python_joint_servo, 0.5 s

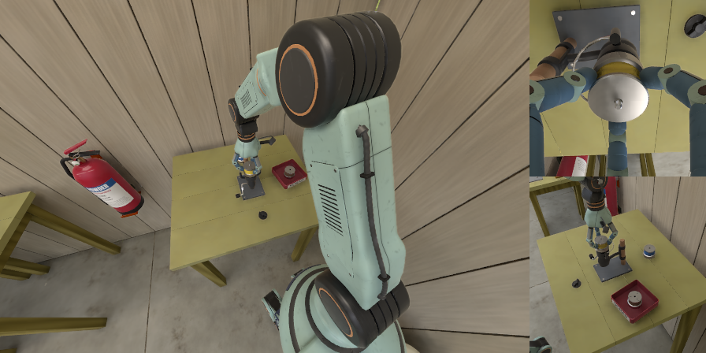R joints 4 20 102 0 50 -135, 471 -31 176, 0 -1 -100, -66 75 -1, 43, tips 0 -29 146, 25 15 146, -26 15 146. Torso joints 280. Base. Camera 36 170 704, 53 -33 -78, -53 -85 0
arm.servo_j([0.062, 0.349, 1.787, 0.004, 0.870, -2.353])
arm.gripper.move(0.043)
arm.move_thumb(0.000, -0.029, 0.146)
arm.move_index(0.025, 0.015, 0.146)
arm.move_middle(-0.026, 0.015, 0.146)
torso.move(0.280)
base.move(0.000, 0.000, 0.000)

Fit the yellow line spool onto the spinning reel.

arm.servo_j([0.063, 0.353, 1.787, 0.010, 0.872, -2.071])
arm.gripper.move(0.028)
arm.move_thumb(0.000, -0.012, 0.140)
arm.move_index(0.003, 0.005, 0.136)
arm.move_middle(-0.004, 0.004, 0.136)
